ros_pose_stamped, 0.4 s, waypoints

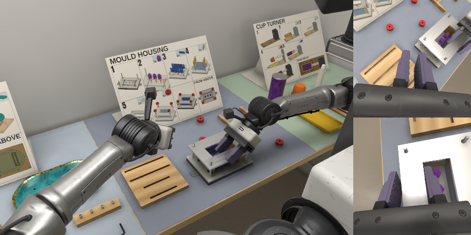R 423 1 79, -1 77 -64, 100 1 0, 39. L 478 181 194, 50 -64 -58, -79 -62 0, 12. Base. Camera -74 454 693, 70 -40 -59, -50 -86 -1
right_pose: {position: {x: 0.4227, y: 0.0008, z: 0.0791}, orientation: {x: -0.639, y: -0.642, z: -0.299, w: 0.302}}
right_gripper: {position: 0.0387}
left_pose: {position: {x: 0.4784, y: 0.1807, z: 0.1942}, orientation: {x: 0.798, y: -0.389, z: 0.413, w: 0.202}}
left_gripper: {position: 0.0120}
base: {forward: 0.0000, left: 0.0000, turn_left: 0.000}

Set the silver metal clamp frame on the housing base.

right_gripper: {position: 0.0537}
left_pose: {position: {x: 0.4785, y: 0.1808, z: 0.1943}, orientation: {x: 0.798, y: -0.389, z: 0.413, w: 0.202}}
